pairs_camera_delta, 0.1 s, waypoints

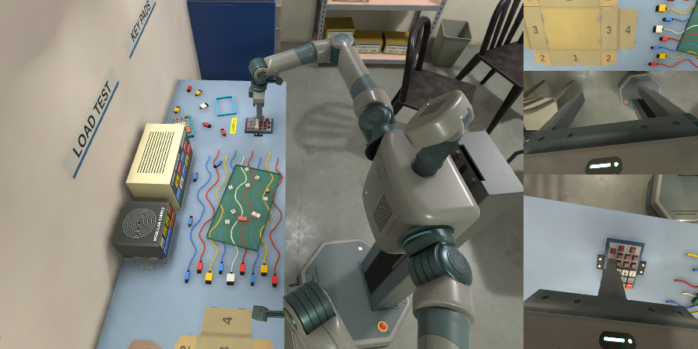R -10 -271 1524, 0 58 82, -5 82 -57, 0. L 82 376 771, 1 58 81, -10 -81 58, 128. Base. Camera 1119, -1 -58 -81

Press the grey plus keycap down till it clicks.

R: position x=-1 y=+1 z=-8 rotation rx=-0.6 ry=+0.4 rz=-0.8 | L: position x=-4 y=-3 z=+1 rotation rx=-0.2 ry=+0.1 rz=-0.1 | base forward=+1 left=+0 turn_left=+0.0
